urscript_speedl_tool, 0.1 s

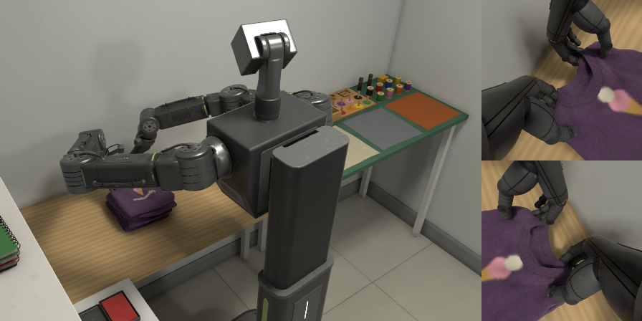R -305 1096 1402, 29 89 -34, -83 42 38, 28, tips 12 19 105, 18 60 106, 4 60 105, -11 60 102, -23 62 92. L -385 1095 1334, 25 89 -38, 11 -42 -90, 30, tips 12 -18 104, 18 -61 106, 3 -61 105, -11 -61 102, -23 -62 92. Base. Camera 1181, 2 59 81, 100 -3 0

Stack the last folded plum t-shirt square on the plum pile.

speedl(in_tool([-0.022, 0.023, -0.024, -0.10, -0.02, -0.04]), a=5) # right
rq_move(141) # right
set_thumb([0.000, -0.054, 0.000]) # right
set_index([0.000, 0.050, 0.000]) # right
set_middle([0.000, 0.044, 0.000]) # right
set_ring([0.000, 0.051, 0.000]) # right
set_little([0.000, 0.045, 0.000]) # right
speedl(in_tool([-0.029, -0.041, -0.032, 0.00, 0.00, 0.00]), a=5) # left
rq_move(143) # left
set_thumb([0.000, 0.044, -0.001]) # left
set_index([0.000, -0.048, 0.000]) # left
set_middle([0.000, -0.048, 0.000]) # left
set_ring([0.000, -0.046, 0.000]) # left
set_little([0.000, -0.036, -0.010]) # left
set_base([0.000, 0.000, 0.00])
